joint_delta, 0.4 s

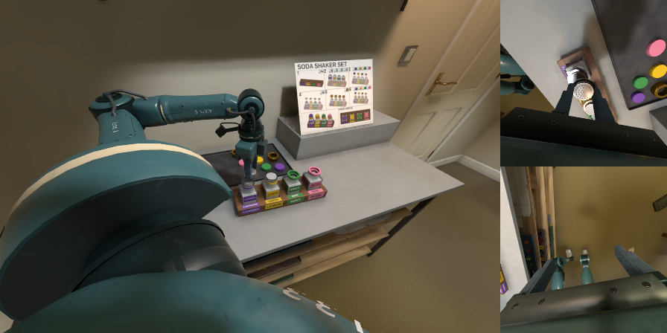R joints 114 39 -101 82 -72 97 -137, 514 -218 282, 0 0 -100, 0 -100 0, 110. L joints 70 92 -66 125 -87 92 -25, 319 392 157, 0 -2 -100, 85 53 0, 34. Torso joints 372. Base. Head 54 40. Camera 77 70 509, 46 62 -64, 81 -59 0

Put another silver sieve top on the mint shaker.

R501502500502501500501500 L500501500502501501501490 B589471500 E499500
